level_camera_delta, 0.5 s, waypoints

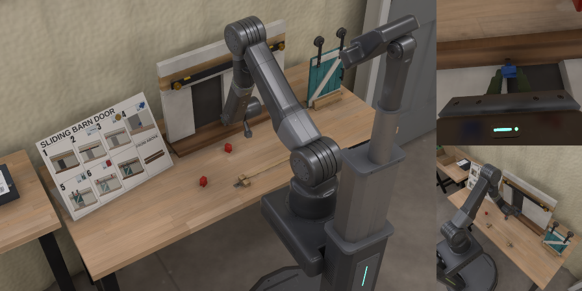R -23 1374 1662, -37 70 61, -86 0 -51, 27. Base. Camera 1430, -3 67 74, 100 4 0

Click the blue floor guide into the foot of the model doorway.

R502500501500500500473
